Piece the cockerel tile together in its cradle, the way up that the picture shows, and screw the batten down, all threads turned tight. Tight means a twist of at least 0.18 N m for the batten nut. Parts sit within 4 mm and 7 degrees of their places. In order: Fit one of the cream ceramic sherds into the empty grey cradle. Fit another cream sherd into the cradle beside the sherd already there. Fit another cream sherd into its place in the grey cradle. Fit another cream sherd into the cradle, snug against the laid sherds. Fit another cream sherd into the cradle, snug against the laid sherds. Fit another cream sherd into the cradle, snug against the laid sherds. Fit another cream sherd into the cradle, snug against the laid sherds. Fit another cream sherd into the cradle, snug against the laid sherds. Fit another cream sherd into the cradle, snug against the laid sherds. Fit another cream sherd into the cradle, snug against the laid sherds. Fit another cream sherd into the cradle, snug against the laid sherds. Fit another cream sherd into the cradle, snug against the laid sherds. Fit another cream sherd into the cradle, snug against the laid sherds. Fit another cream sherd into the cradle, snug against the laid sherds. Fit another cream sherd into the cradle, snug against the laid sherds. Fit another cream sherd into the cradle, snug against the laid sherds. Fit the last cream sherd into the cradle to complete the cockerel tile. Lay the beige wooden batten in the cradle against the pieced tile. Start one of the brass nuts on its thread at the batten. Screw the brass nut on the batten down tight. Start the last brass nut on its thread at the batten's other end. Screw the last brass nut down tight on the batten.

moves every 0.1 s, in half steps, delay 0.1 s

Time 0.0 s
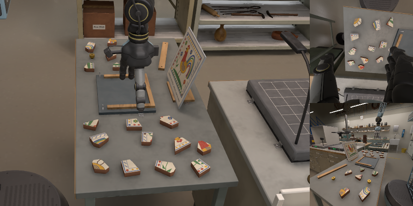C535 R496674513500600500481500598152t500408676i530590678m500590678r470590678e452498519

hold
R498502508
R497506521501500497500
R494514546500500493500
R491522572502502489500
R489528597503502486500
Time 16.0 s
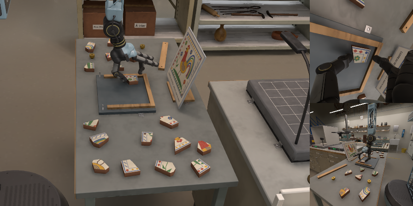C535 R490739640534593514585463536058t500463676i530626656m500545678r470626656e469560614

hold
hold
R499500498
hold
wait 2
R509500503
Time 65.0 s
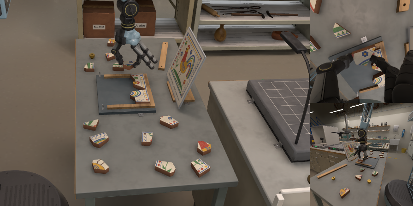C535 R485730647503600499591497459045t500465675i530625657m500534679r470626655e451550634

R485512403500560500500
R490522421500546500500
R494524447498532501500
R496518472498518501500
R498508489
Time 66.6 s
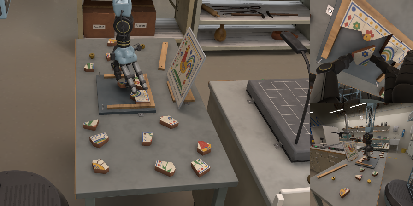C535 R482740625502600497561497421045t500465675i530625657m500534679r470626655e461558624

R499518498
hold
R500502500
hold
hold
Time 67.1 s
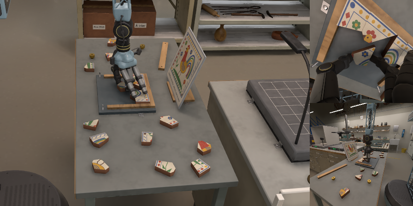C535 R482743625502600497561496421045t500465675i530625657m500533679r470626655e462560624

Rt500500501m500512500
Rt500501501
Rm500513500
hold
Rm500501500
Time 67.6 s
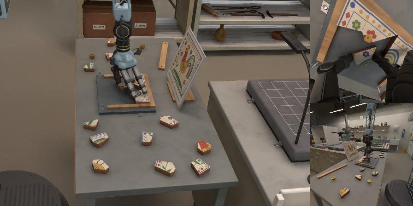C535 R482743625502600497561496421057t500465676i530625657m500546679r470626655e462560624

Rm500497500
Rt500500499
Rm500498500
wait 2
R498498501495500496500
R498496501489500490500
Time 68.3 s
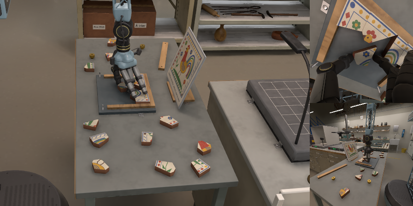C535 R482743625503600496561495421055t500466676i530625657m500544679r470626655e460560626

R496494505485500488500
R496492505482500487500
R495492503481500486500e396520600
R495492503480500484500e391526593
R491492501480500484500m500500499e381538593
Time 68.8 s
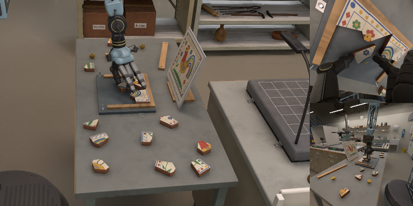C535 R481741625515597481559476423055t500466676i530625657m500544679r470626655e438564649

R489494498480500484500e375546587
R486494497481500486500
R486496490487500491500
R488498484
R493500485
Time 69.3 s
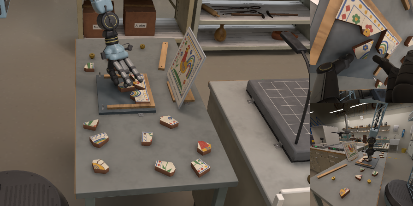C535 R478740623523592469556462427055t500466676i530625657m500544678r470626655e416571663

hold
hold
hold
hold
hold
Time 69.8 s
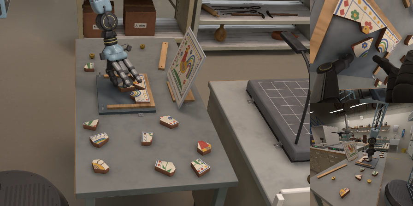C535 R478740623523592469556461427055t500466676i530625657m500544678r470626655e416571663

hold
R509500496
R518500491
R527500490
R532500491
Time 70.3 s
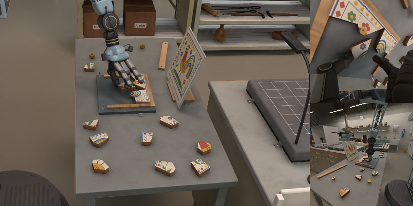C535 R481740621523592469556461427055t500465676i530625657m500544678r470626655e419571662

R534500490t500499501
R532500491
R531500492
R531500492t500501500
R525500494t500502500
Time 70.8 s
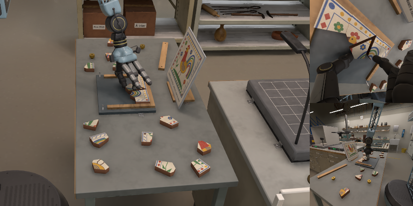C535 R490740619523592469556461427056t500464676i530625657m500544678r470626655e425573659

R516498495t500503499
Rt500503499
hold
R500500500t500502499
Rt500501499
Rt500499500
Rt500498500
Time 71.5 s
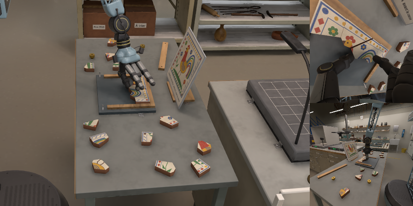C535 R492740619523592469556461427055t500466675i530625657m500544678r470626655e426573658

Rt500497501
Rt500498501
Rt500500501
hold
R499500498t500501500
R493500493
R486500483
R491500470
R500500462
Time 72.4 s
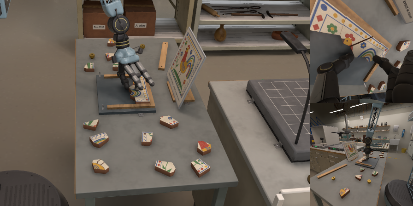C535 R490740616523592469556461427055t500465676i530625657m500544678r470626655e428572657

R510500460
R518500465
R515498483
R512498500
R506500506
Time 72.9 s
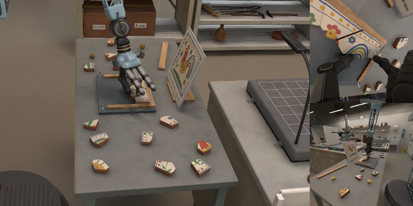C535 R493740609523592469556462427055t500465676i530625657m500544678r470626655e434571653

hold
hold
hold
hold
hold
hold
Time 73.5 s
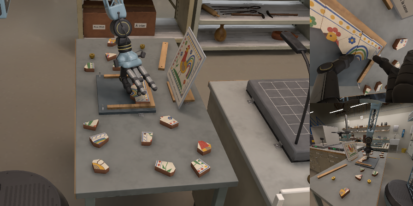C535 R494740609523592469556461427055t500465676i530625657m500544678r470626655e434571653

R495488496t500492500i500500499m500496501r500498502
R493476493502502499500
R502470485508510505500i500502498m500497500
R514468477515518512500
R524468470519522514500e597432402
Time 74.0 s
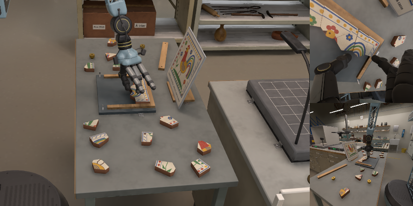C535 R494734606518594473552467421059t500458676i530622659m500540678r470625657e442562645

R540474455521538510500i500503497e593450397
R566482436520560509500e593478393
R587492421519576507500e586502397
R595498411517584504500
R595498411514586500500
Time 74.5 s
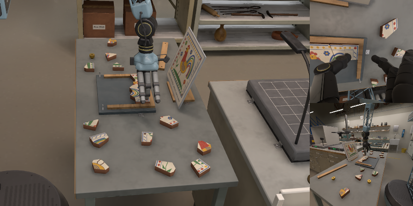C535 R512730589500599485501485401059t500458676i530622659m500540678r470624657e464558620

R591498413513584499500
R584510420511576495500
R569528430508564495500
R548536453508544495500
R526532474505524497500
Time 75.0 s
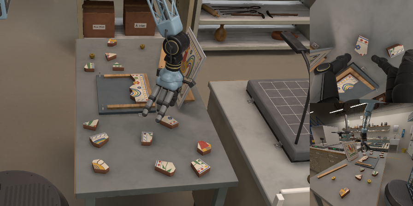C535 R532735570497600496440495420059t500458676i530622659m500540678r470624657e477570602

R511520488502512496500
R505508497i500504496
hold
hold
hold
hold
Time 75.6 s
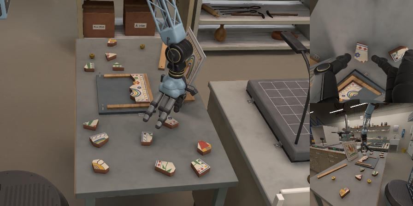C535 R533738568498600497436497424059t500458676i530622659m500540678r470624657e478572599

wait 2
R497508499
R499518498
R499530498
R499536498
R500532500
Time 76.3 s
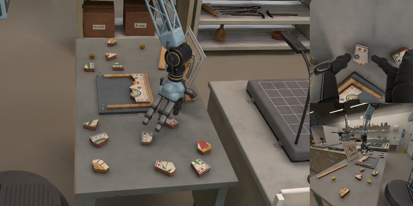C535 R533744568498600497436497423059t500458676i530622659m500540678r470624657e478577598

R500524500
R502510499
hold
R499500498
hold
hold
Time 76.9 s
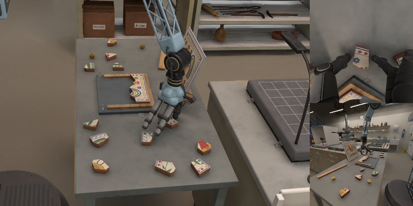C535 R533747568498600497436497423059t500458676i530622659m500540678r470624657e479580598

hold
Rt500509500i500505495m500490500r500502498
hold
Rt500508500
Ri500505495
Rt500503499
Rt500504499i500505495m500497500
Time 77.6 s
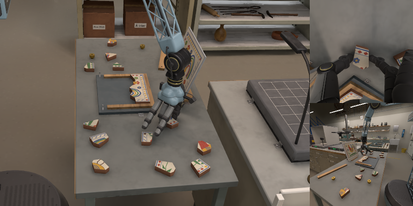C535 R533747568498600497436497423043t500466676i530623658m500532678r470626655e479580598

Rt500506499m500496500
Rt500506499m500495500
Rt500506499m500494499
Rm500492499
hold
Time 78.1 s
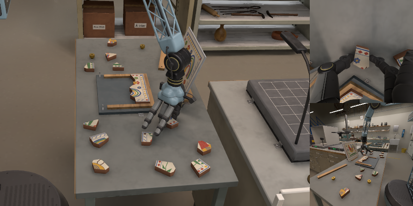C535 R533747568498600497436497423040t500468676i530624657m500532679r470626655e479580598

hold
R500488500
R498474501500498500500
R491452513500486500500
R480436527500472500500
R462434548500448500500
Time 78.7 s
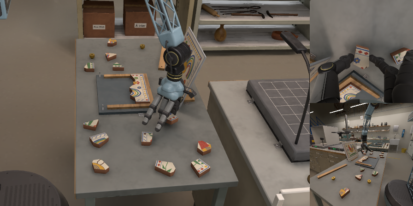C535 R531738570499600497444497417041t500468676i530624657m500532679r470626655e478569599

R446446568498428501500
R442468576498418501500
R440490577499416503500
R440500577501416502500
R438500578501416502500
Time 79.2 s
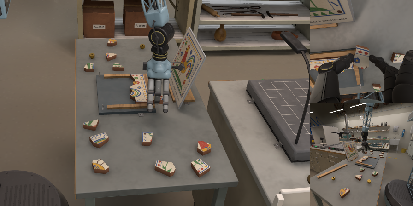C535 R516730590501600496517496401041t500468676i530624657m500532679r470626655e473554603

R438498578501416502500
R438498578501418502500
R442498576500418500500
R439500575500416500500
R438500578501416502500
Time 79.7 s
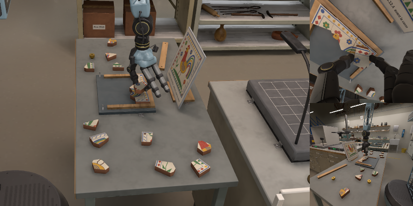C535 R499730612503600498583496444041t500468676i530624657m500532679r470626655e468549610

R440500577501418502500
R442500576501418502500
R441502571500420500500
R447512565502428499500
R456522554502440499500
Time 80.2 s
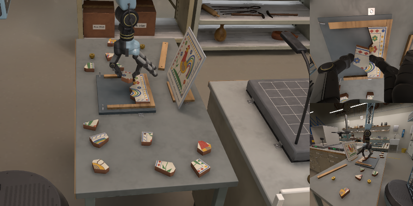C535 R483732632504600501598496518041t500468676i530624657m500532679r470626655e461549621

R470522538501460502500
R482516524501476502500
R492508510500488500500
hold
hold
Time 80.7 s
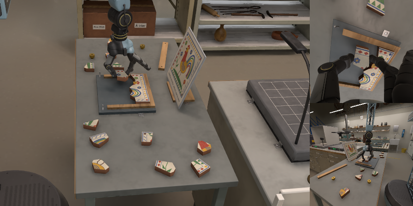C535 R478735638503600501592497540041t500468676i530624657m500532679r470626655e459552625

hold
hold
hold
hold
R498506497
R497516495
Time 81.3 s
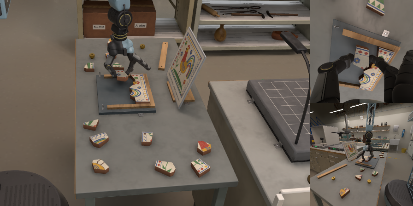C535 R478736637503600501592497539041t500468676i530624657m500532679r470626655e459553625

R498526497
R499530498
R500526500
R500516500
R499508498
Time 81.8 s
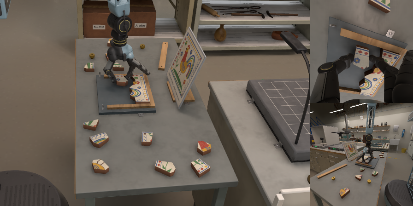C535 R478743637503600501592497539041t500468676i530624657m500532679r470626655e460559626

hold
hold
R500500500t500499500m500511500
hold
Rm500511500
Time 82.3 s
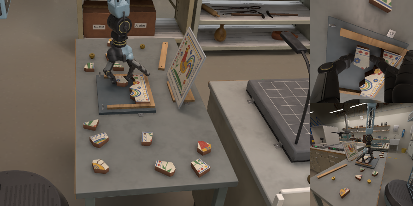C535 R478743637503600501592497539048t500467676i530624657m500538679r470626655e460559626

Ri500504496m500505500
Rm500500499
Rm500498499
Ri500503497
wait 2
R499498498501500494500
R497496499504500488500
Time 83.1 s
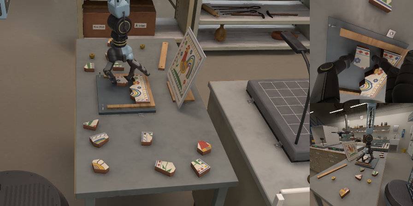C535 R478743637504600502592496539051t500467676i530625656m500541678r470626655e460559627

R494494499509500477500
R493492497514500470500
R490490495515500464500
R488490493515500464500
R488494493512500474500
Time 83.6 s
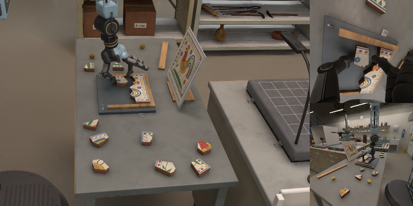C535 R477741637528595512588470537051t500467676i530626656m500541678r470626655e453560635

R492496495508500483500
R498498497503500491500
hold
hold
hold
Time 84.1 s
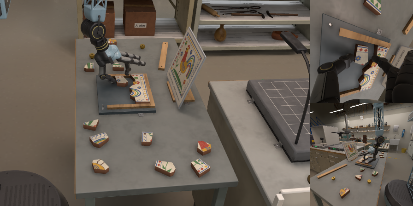C535 R476740636539591517584458536051t500467676i530626656m500541678r470626655e451562638

hold
R499500498
hold
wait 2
R508500505
R517500508
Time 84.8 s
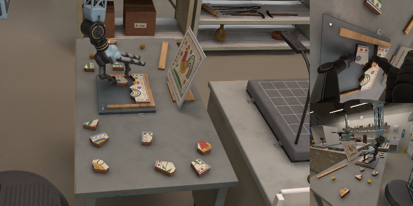C535 R476740636538591516584458536051t500467676i530626656m500541678r470626655e451562638

R524500511
R528500513t500501500
R529500515
R526500512t500502500
R520500509
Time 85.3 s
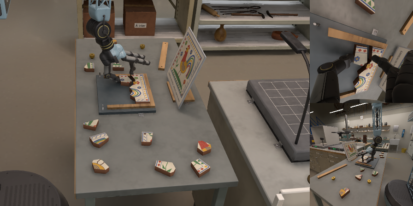C535 R483740639538591516584458536051t500467676i530626656m500541678r470626655e452562636

R513500506
Rt500501499
hold
Rt500500499
Rt500499500
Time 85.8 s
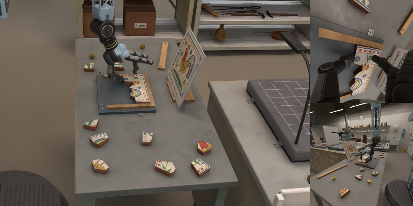C535 R485740640538591516584458536050t500468675i530626656m500541678r470626655e452562636

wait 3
R494488499t500491501i500500499m500498500r500498502
R492476491498498501500t500487501m500502500
R496464467495488510500t500485500m500506500
R505460442491478520500i500504496
R522468424490472521500i500505496
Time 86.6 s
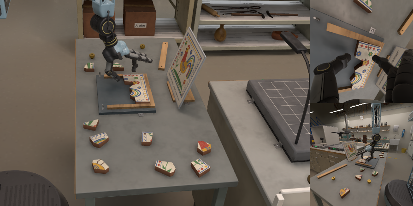C535 R484733634531594516583465544068t500454676i530621660m500545678r470625657e457553628

R535480414487468520500
R543488415489466516500i500503497
R554494418493464512500
R562498415497464507500
R562498420498466504500
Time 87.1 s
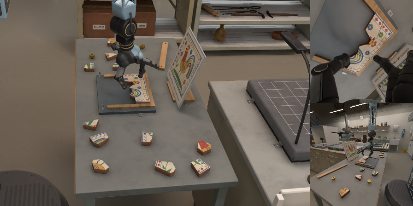C535 R496731612514598515567479571071t500451676i530625657m500546678r470624657e475548596

R558500424498468504500
R556500428498468504500
R556500428497470502500
R555498429498470501500
R553498430498470501500e516520369
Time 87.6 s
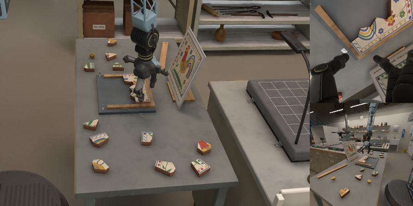C535 R511730592508599515543483589072t500451676i530625656m500546678r470624657e484550560

R556500424497468502500e508524376
R561500421497464502500
R566500415496460500500
R569500408496460500500
R571500407496460500500
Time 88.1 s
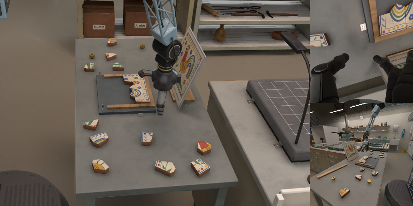C535 R528730569501599512509488599072t500451676i530625656m500546678r470624657e484560526

R574500405496458500500
R574502405494456499500
R575504406496458498500
R576510415495466496500
R579518423493474497500
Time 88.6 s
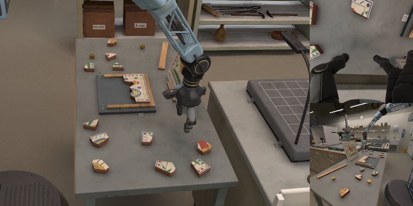C535 R549731543498600508471492595072t500451676i530625656m500546678r470624657e480576506

R577524439493482497500
R570528453495490496500
R552526469495496496500
R534518483
R518508495
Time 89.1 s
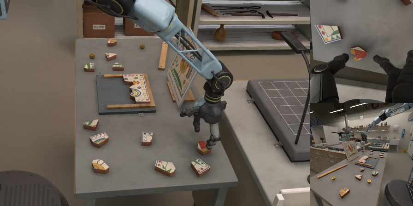C535 R565738531498600504462495592072t500451676i530625656m500546678r470624657e480593509

hold
hold
hold
R501500502
hold
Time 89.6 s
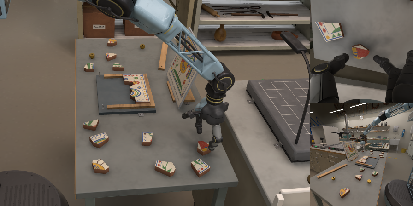C535 R565738531499600503462496593072t500451676i530625656m500546678r470624657e480593509

hold
R500508500
R500518500
R498530501
R498536501
R500532500
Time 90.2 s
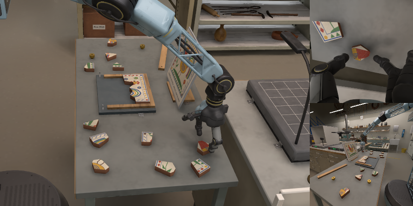C535 R565743531498600504462496593072t500451676i530625656m500546678r470624657e480599511

R500524500
R500512500
hold
hold
hold
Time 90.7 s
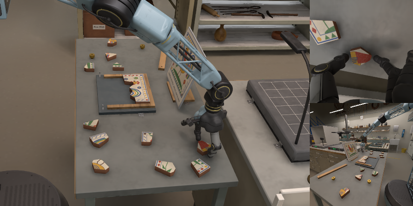C535 R565747531499600503462496593072t500451676i530625656m500546678r470624657e480602512

hold
Rt500510500i500501499m500490500r500502498
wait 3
Rt500503500
Rt500504500m500497499
Rt500505500m500495499
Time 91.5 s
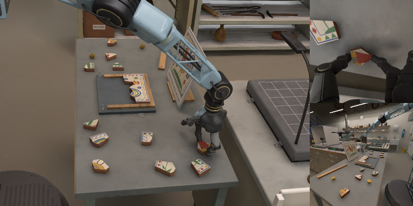C535 R565747531499600503462496593053t500461676i530626655m500538678r470626655e480602512

Rt500505500m500494499
Rm500493498
Rt500505499m500491498
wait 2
R500486500
R497470502
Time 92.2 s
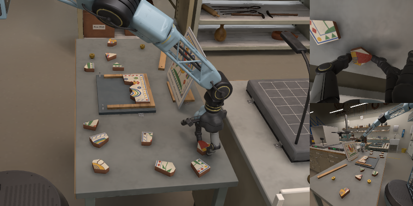C535 R565747531499600503462496593052t500462676i530626655m500538678r470626655e480601512

R477452512500506500500e500438474
R453442527500514500500e499406472
R432444541500522500500
R415454552501528502500
R406468568501532502500
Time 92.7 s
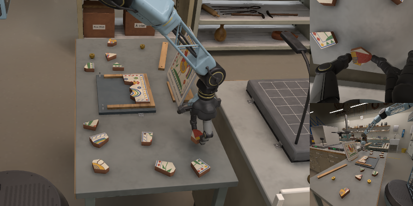C535 R554734538500600503474497597053t500462676i530626655m500538678r470626655e481577509

R406480579499538503500
R408490590499542503500
R411496595501544502500
R415500590501542502500
R416500584499542503500
